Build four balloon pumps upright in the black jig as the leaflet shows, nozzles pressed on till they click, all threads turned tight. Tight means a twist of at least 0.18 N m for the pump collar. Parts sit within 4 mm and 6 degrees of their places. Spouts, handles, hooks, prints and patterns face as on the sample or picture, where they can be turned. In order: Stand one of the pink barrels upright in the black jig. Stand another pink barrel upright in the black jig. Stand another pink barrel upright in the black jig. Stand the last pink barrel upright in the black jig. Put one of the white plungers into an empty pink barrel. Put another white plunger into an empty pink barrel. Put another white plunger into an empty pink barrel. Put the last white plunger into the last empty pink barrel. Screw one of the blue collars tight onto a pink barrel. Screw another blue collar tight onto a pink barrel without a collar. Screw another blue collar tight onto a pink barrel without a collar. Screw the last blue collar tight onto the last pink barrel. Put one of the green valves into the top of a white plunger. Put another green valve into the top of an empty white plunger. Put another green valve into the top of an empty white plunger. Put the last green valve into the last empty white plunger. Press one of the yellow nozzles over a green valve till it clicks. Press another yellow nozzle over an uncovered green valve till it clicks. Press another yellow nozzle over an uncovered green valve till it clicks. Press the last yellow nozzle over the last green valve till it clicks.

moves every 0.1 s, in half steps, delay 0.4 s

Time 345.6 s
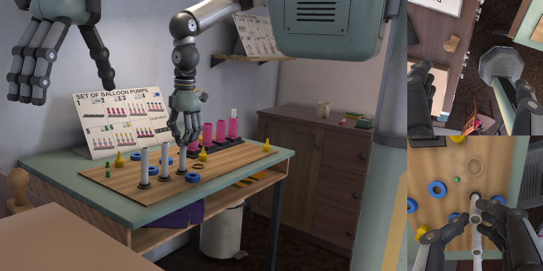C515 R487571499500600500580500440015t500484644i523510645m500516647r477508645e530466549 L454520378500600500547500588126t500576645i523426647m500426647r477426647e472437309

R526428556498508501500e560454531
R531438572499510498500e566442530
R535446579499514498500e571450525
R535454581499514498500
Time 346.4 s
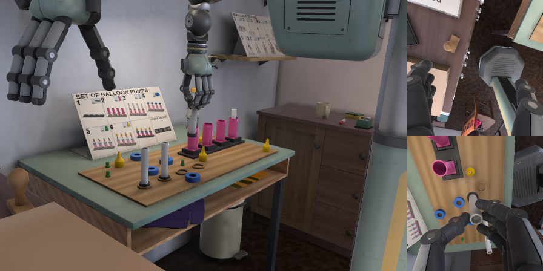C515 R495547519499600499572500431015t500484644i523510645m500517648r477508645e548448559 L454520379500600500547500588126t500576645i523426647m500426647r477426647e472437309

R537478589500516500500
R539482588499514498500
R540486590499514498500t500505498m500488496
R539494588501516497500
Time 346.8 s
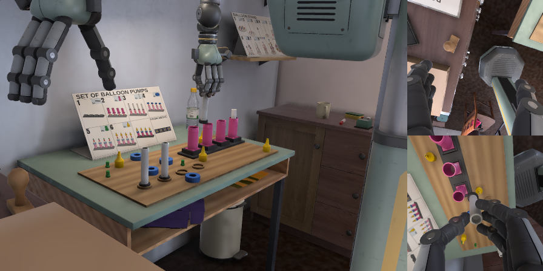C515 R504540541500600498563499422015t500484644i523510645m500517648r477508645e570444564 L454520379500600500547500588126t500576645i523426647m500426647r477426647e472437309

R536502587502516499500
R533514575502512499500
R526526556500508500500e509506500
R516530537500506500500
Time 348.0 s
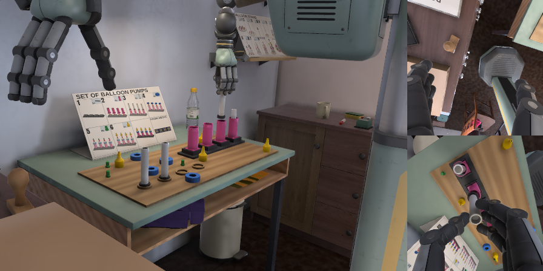C515 R518545574501600497546497411015t500484644i523510645m500516647r477508645e585450565 L454520379500600500547500588126t500576645i523426647m500426647r477426647e472437309

R501516497497500499500
R502514499
R502510499
R504506498
hold
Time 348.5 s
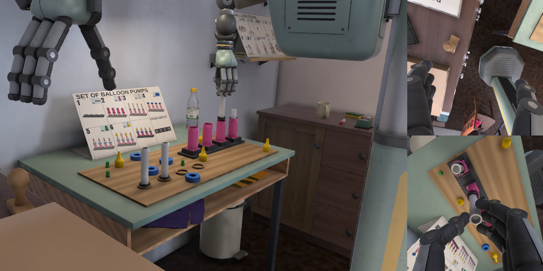C515 R518546574501600495546495412015t500484644i523510645m500516647r477508645e585450565 L454520379500600500547500588126t500576645i523426647m500426647r477426647e472437309

R502500499
hold
R501500497
R501508497
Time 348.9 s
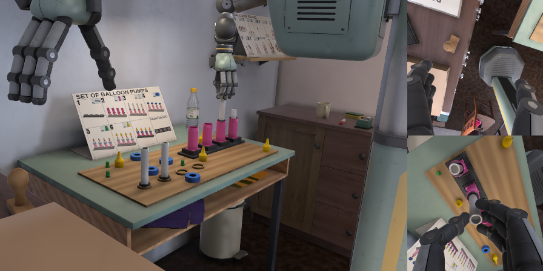C515 R518549574502600494546494412015t500484644i523510645m500516647r477508645e584451565 L454520379500600500547500588126t500576645i523426647m500426647r477426647e472437309

R499518498
R501534497
R502544499
R503548501
R503548501e487522502
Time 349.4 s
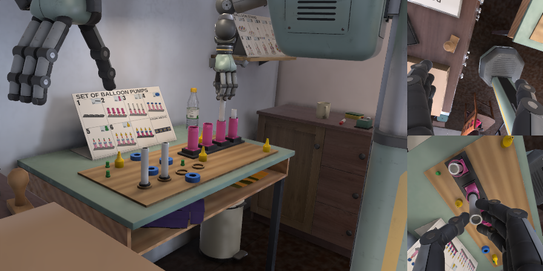C515 R518550573502600494546494412015t500484644i523510645m500516647r477508645e584451565 L454520379500600500547500588126t500576645i523426647m500426647r477426647e472437310

R502538499e489522501
R502528499
R500518500
R502512499t500504499m500491497
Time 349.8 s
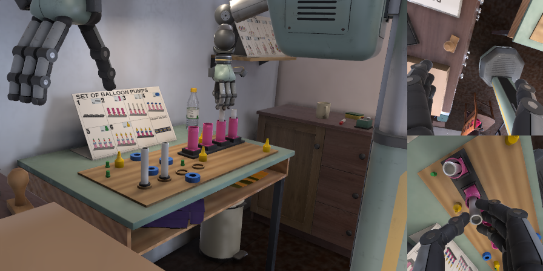C515 R518560573502600494546494412015t500484644i523510645m500516647r477508645e581454566 L454520379500600500547500588126t500576645i523426647m500426647r477426647e472437310

R502506499t500501500m500497499
Rt500499500m500501500
Ri500501500r500501500
Rt500499500i500502500m500501500r500502500
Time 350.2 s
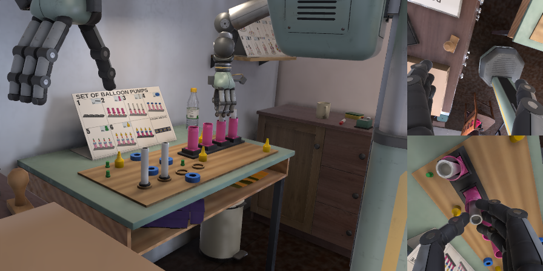C515 R518565573502600494546494412015t500484644i523510645m500516647r477508645e580457566 L454520379500600500547500588126t500576645i523426647m500426647r477426647e472437310

Rt500499500m500501500
Rt500497500i500504500m500503500r500504500
Rt500492500i500509501m500507499r500510501
Rt500489500i500512501m500508499r500514501
Rt500492500i500511501r500512501
Rt500496500i500507501m500503500r500508501
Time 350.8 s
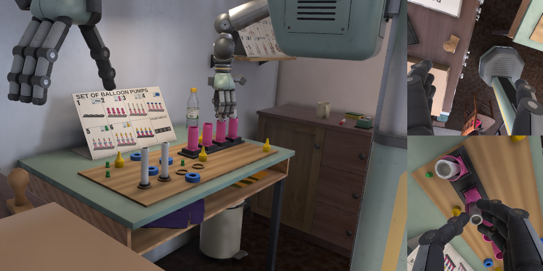C515 R518566573502600494546494412019t500482645i523511645m500518648r477510645e580458566 L454520379500600500547500588126t500576645i523426647m500426647r477426647e472437310

R502498499500498500500
Ri500502501
hold
R500484496
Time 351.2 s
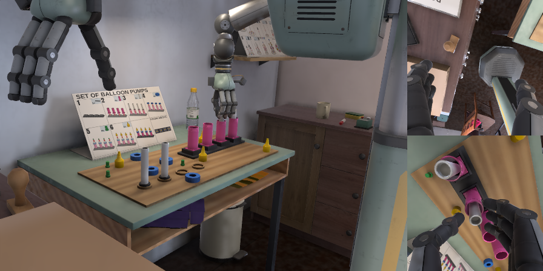C515 R518566573502600494546494412036t500473645i523524646m500526647r477524646e580458566 L454520379500600500547500588126t500576645i523426647m500426647r477426647e472437310

R497466490
R488450472
R477440449501498502500
R466446427501496502500
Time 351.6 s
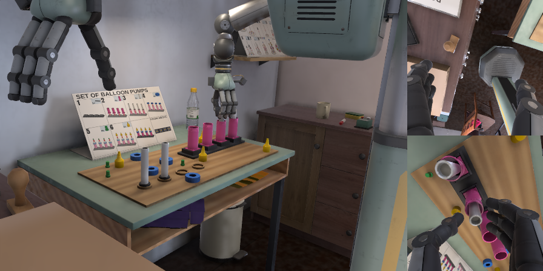C515 R518566573502600494547493412036t500473645i523525647m500526647r477525647e580458566 L454520379500600500547500588126t500576645i523426647m500426647r477426647e472437309

R460462415502494499500
R457478408502494499500e445482496
R454488402500494500500
R457494403501494502500
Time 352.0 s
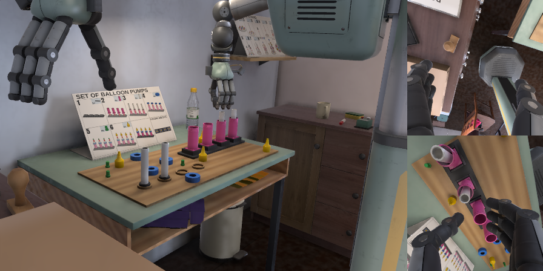C515 R514555565501600495548495412036t500473645i523526647m500526647r477525647e581455566 L454520379500600500547500588126t500576645i523426647m500426647r477426647e472437309

R457498405501496502500
R456500401501496502500
R454500402501494502500e412494476
R454502402500494500500e410492471
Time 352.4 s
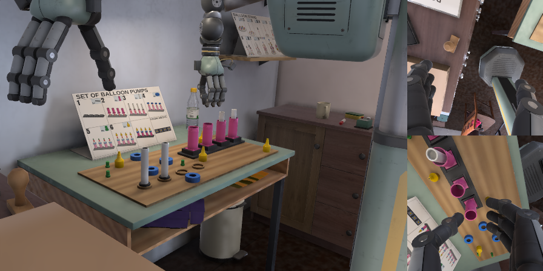C515 R504551545501600496552496415036t500473645i523526647m500526647r477525647e571452565 L454520379500600500547500588126t500576645i523426647m500426647r477426647e472437310

R457504403502494499500
R457506403503494501500
R457508408501494502500
R457516409501494502500
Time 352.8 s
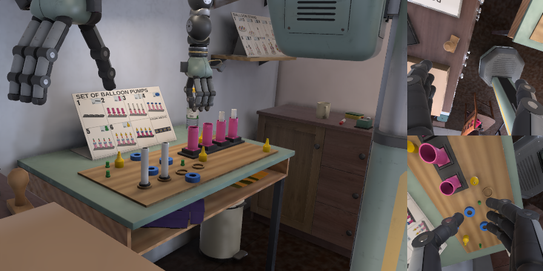C515 R494551524501600497555498417036t500473645i523526647m500526647r477525647e554451561 L454520379500600500547500588126t500576645i523426647m500426647r477426647e472437310

R459524409501496502500e417516441
R465532419501496502500e427516442
R471538436501496502500e444526450
R483538461
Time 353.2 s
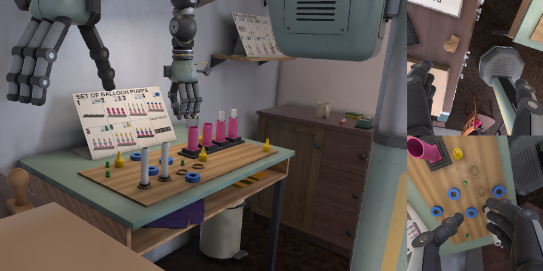C515 R484553502501600499559499419036t500473645i523526647m500526647r477525647e534452552 L454520378500600500547500588126t500576645i523426647m500426647r477426647e472437310

R496534482
R498514496
hold
R503500501
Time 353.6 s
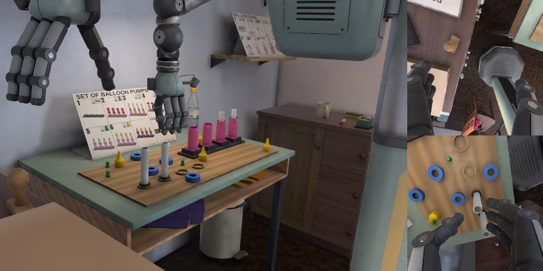C515 R477561486500600500561500421036t500473645i523526647m500526647r477525647e518456539 L454520378500600500547500588126t500576645i523426647m500426647r477426647e472437309

hold
hold
hold
hold
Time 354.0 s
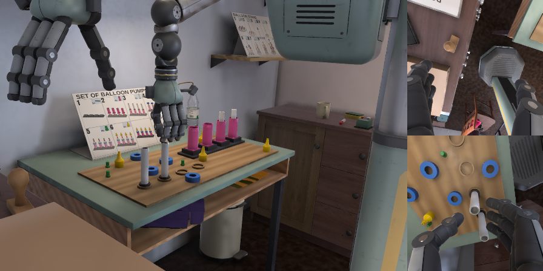C515 R476564485500600500561500421036t500473645i523526647m500526647r477525647e516460537 L454520379500600500547500588126t500576645i523426647m500426647r477426647e472438309

R504498503
hold
hold
hold
R501508502t500502500i500497500m500497500r500497500
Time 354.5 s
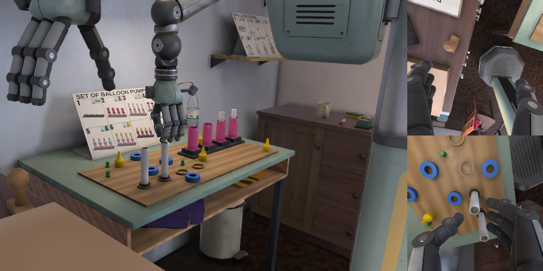C515 R476564485500600500561500421036t500473645i523526647m500526647r477525647e516460537 L454520378500600500547500588126t500576645i523426647m500426647r477426647e472438309

R501520502501498502500t500505500i500495500m500495500r500495500
R503528501i500495500m500495500
R503528501t500504500i500495500m500494500r500495500
R503522501t500504500i500495500m500494500r500495500
R503514501t500504500i500495500m500494500r500495500
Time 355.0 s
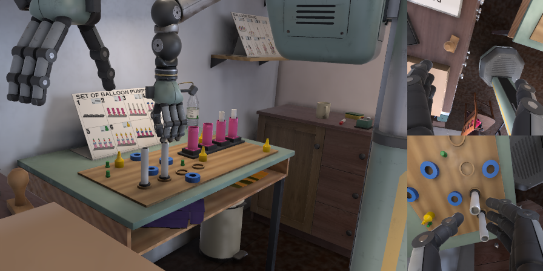C515 R476565485500600500561500421035t500473645i523525647m500526647r477525647e516460537 L454520378500600500547500588126t500576645i523426647m500426647r477426647e472438309

R503508501t500504500i500495500m500494500r500495500
Rt500504500i500495500m500494500r500495500
Rt500502500i500495500m500499500r500495500
Rt500501500i500499500m500498499r500499500
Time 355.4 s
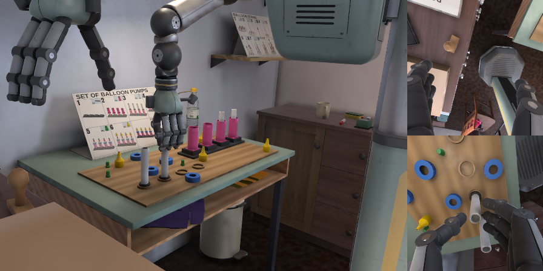C515 R476571485499600500562500421024t500478645i523519647m500519647r477519647e515464537 L454520378500600500547500588126t500576645i523426647m500426647r477426647e472438309

Rt500503499i500499499m500496498r500500499
Rt500506498i500498499m500494498r500499499
Rt500508497i500497499m500494498r500497499
Ri500498499
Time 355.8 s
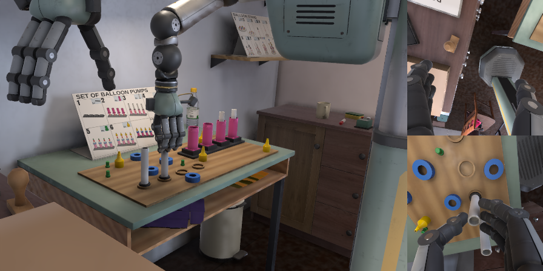C515 R476572485499600500562500421017t500481645i523513647m500515647r477513647e515465537 L454520378500600500547500588126t500576645i523426647m500426647r477426647e472438309

R503496501t500508497i500498499m500493498
R504480503t500507498m500492498
R504460507500502500500
R512438523m500491497r500499500
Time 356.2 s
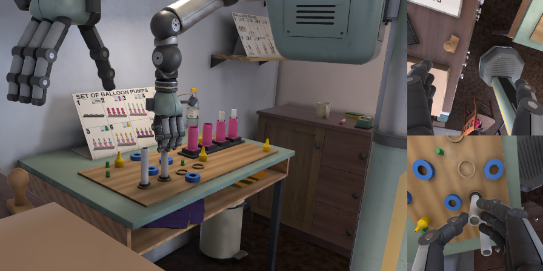C515 R476572485499600500562500421016t500482644i523511646m500515647r477511646e515465537 L454520378500600500547500588126t500576645i523426647m500426647r477426647e472438309

R518424540500502500500
R528426562500504500500
R535434574498506501500i500499500m500489496e567452549
R537444584497506499500
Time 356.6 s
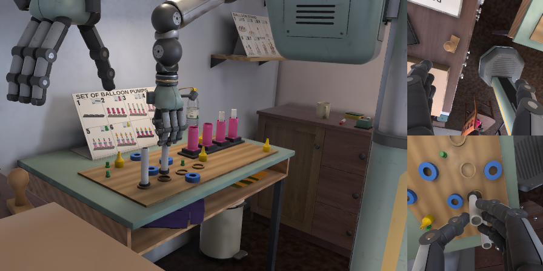C515 R476566486499600500561500421015t500484644i523510645m500517648r477510645e516462538 L454520378500600500547500588126t500576645i523426647m500426647r477426647e472438309

R536452587499506498500
R538460590499506498500e576460536
R542464593500506500500e577462529
R542468593500506500500e582480531
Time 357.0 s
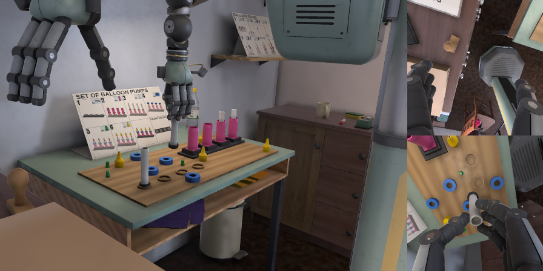C515 R483550503499600499558500419015t500484644i523509645m500516648r477509645e533450551 L454520379500600500547500588126t500576645i523426647m500426647r477426647e472438309

R543472595500506500500e577494524
R542476598502508499500e579496524
R543482595502508499500e569504517
R543488597499506498500e564504513
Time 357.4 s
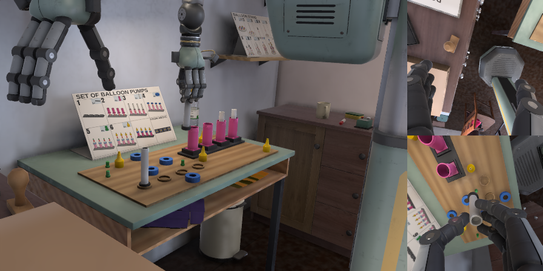C515 R490543521499600499555500416015t500484644i523509645m500516648r477509645e546444557 L454520379500600500547500588126t500576645i523426647m500426647r477426647e472438309

R539498592500506500500
R534514577502506499500
R527526558502504499500
R516530532
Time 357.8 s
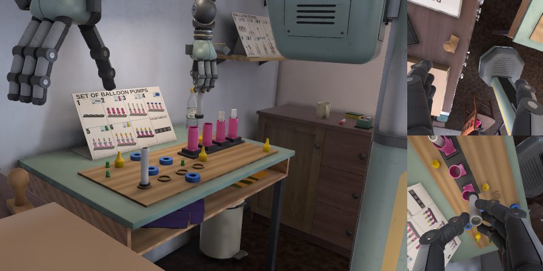C515 R499538542500600499550499414015t500484644i523509645m500516648r477509645e564443562 L454520379500600500547500588126t500576645i523426647m500426647r477426647e472438309

R506526513
R503512501
hold
hold
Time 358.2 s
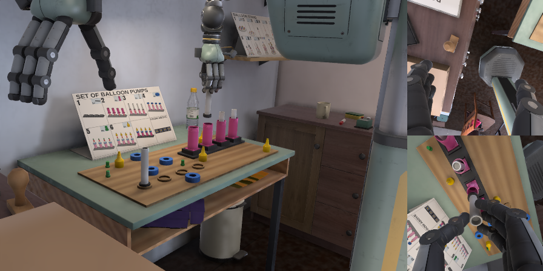C515 R506542558500600499547499412015t500484644i523509645m500516648r477509645e574446564 L454520379500600500547500588126t500576645i523426647m500426647r477426647e472438309

R502498499
hold
hold
R501500497
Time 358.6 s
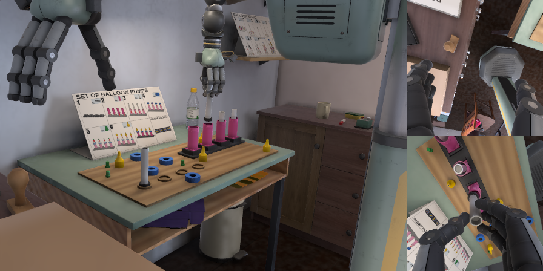C515 R506545558500600499547499412015t500484644i523509645m500516648r477509645e575448565 L454520379500600500547500588126t500576645i523426647m500426647r477426647e472438309

R500500496
hold
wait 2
R503500501497500499500
R502500504493500499500
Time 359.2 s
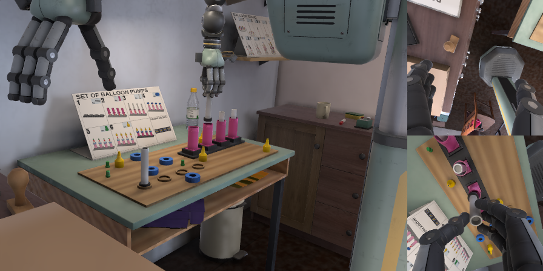C515 R506545558500600499547499412015t500484644i523509645m500516648r477509645e574448565 L454520379500600500547500588126t500576645i523426647m500426647r477426647e472438309

R503504505493500499500
R503506505493500499500
R503510501
R502514499
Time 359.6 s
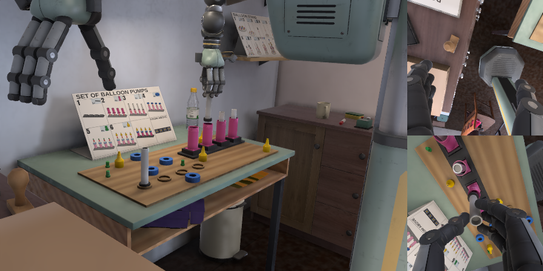C515 R506545558500600498547498412015t500484644i523509645m500516648r477509645e574448565 L454520379500600500547500588126t500576645i523426647m500426647r477426647e472438309

R502516499
R502512499
R502506499
hold
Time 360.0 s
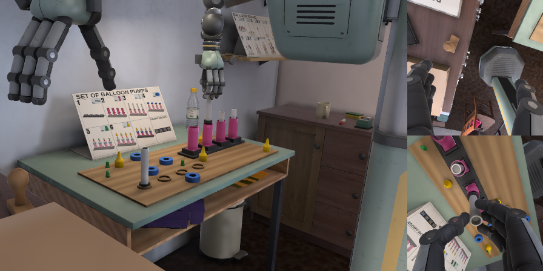C515 R506547559501600494547494412015t500484644i523509645m500516648r477509645e574449565 L454520379500600500547500588126t500576645i523426647m500426647r477426647e472438309

hold
R503508496
R503518496
R501532497t500505499m500488496
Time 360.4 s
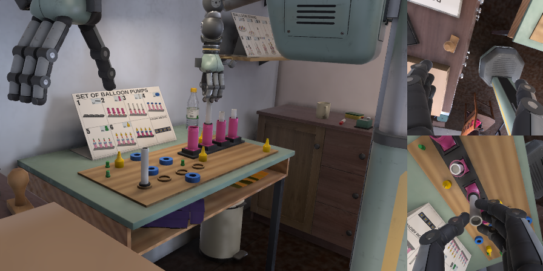C515 R506550559501600494547494412015t500484644i523509645m500516647r477509645e573450565 L454520379500600500547500588126t500576645i523426647m500426647r477426647e472438309

R502544499
R503550501
R502550499
R502538499
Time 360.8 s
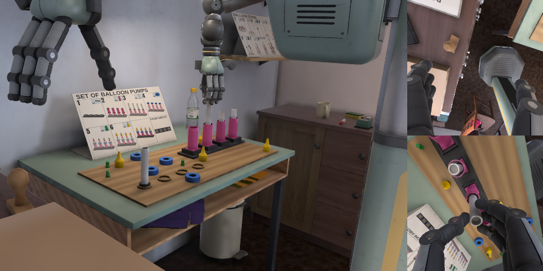C515 R506554558501600494547494412015t500484644i523509645m500516647r477509645e572452565 L454520379500600500547500588126t500576645i523426647m500426647r477426647e472438309

R504526498
R502518499500500500500
R502512499t500504499m500492497
Rt500501500m500497499
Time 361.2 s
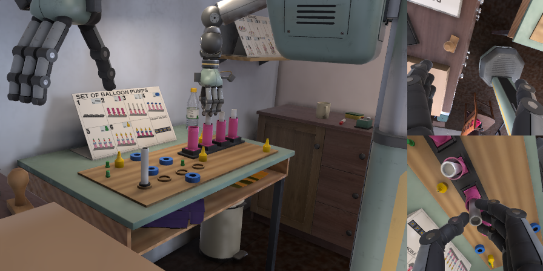C515 R506564559501600494547494412015t500483645i523509645m500516647r477509645e570456565 L454520379500600500547500588126t500576645i523426647m500426647r477426647e472438309

R502502499t500499500m500501500
Ri500501500r500501500
Rt500499500i500502500m500501500r500502500
R502500499t500498500
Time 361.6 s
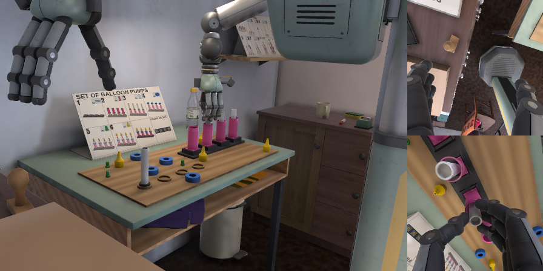C515 R506566559501600494547494412015t500483645i523509645m500516647r477509645e569457565 L454520379500600500547500588126t500576645i523426647m500426647r477426647e472438309

Rt500496500i500504500m500503500r500504500
Rt500492500i500510500m500507499r500510500
Rt500490500i500513501m500509499r500513501
Rt500493500i500512501m500506499r500512501
Rt500497500m500503500
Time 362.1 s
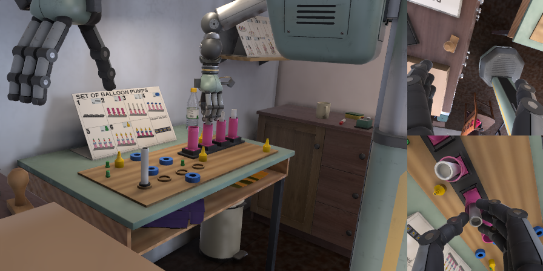C515 R506567558502600493547494412020t500481645i523511645m500518648r477511645e569457565 L454520379500600500547500588126t500576645i523426647m500426647r477426647e472438309

Ri500504501
hold
R502496499
R501484497
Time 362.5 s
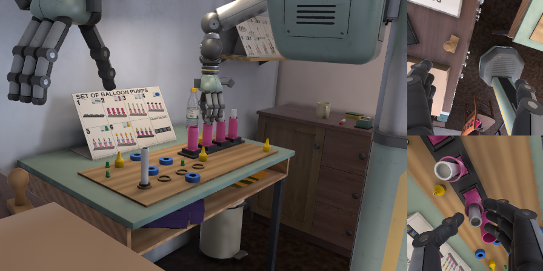C515 R506567558501600493547494412035t500473645i523523646m500525647r477523646e569457565 L454520379500600500547500588126t500576645i523426647m500426647r477426647e472438309

R499468494
R493450481
R487438464
R474440444
R466454427
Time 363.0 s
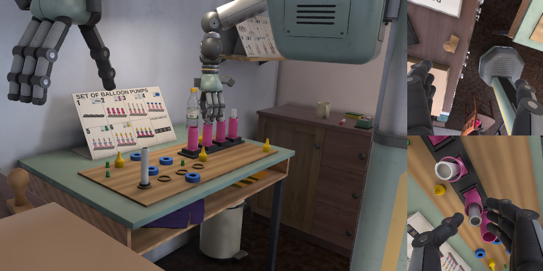C515 R506565558501600493547494412036t500472645i523526647m500526647r477525646e569457565 L454520379500600500547500588126t500576645i523426647m500426647r477426647e472438309

R461468417502500499500
R458480411
R461492412503502501500
R460498410
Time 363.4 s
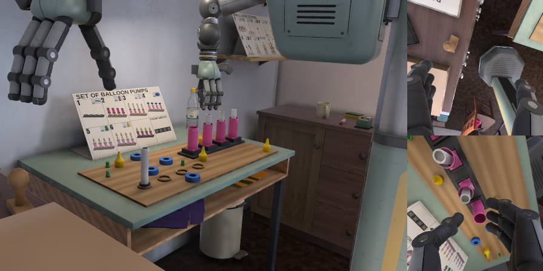C515 R502553551501600494547494412036t500472645i523526647m500526647r477525646e568452565 L454520379500600500547500588126t500576645i523426647m500426647r477426647e472438309

R460500410e423494471
R460502410500500500500
R459502413503500501500
R458504411
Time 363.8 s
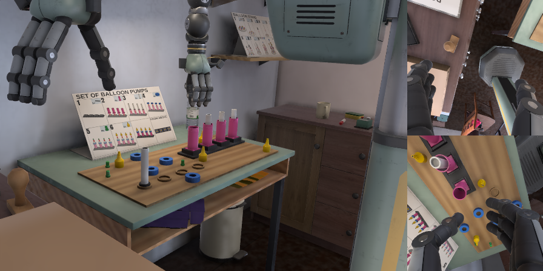C515 R493549532501600496547496412036t500472645i523526647m500526647r477525646e556451562 L454520379500600500547500588126t500576645i523426647m500426647r477426647e472438309

R458506411
R461508412501502502500
R461510412e426508441
R461514417503500501500e428508435
